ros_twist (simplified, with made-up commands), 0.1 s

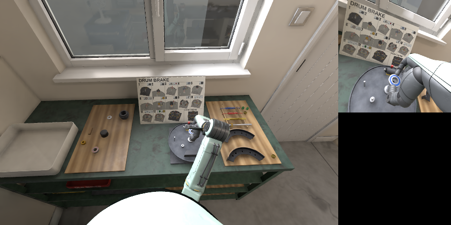R 507 -251 127, 12 23 -97, 89 -46 0, 19, tips 23 30 129, 24 83 131, 8 54 76, -13 52 67. Base. Head -14 48. Camera 107 -20 778, 65 -16 -74, -25 -97 0

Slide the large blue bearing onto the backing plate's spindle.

twist: {linear: {x: 0.010, y: 0.005, z: -0.074}, angular: {x: 0.00, y: 0.00, z: 0.00}}
gripper: {position: 0.004}
thumb: {thumb_x: 0.000, thumb_y: 0.000, thumb_z: 0.000}
index: {index_x: 0.000, index_y: 0.000, index_z: 0.000}
middle: {middle_x: 0.000, middle_y: 0.000, middle_z: 0.000}
ring: {ring_x: 0.000, ring_y: 0.000, ring_z: 0.000}
cmd_vel: {linear: {x: 0.000, y: 0.000}, angular: {z: 0.00}}
head: {pan: 0.00, tilt: 0.00}
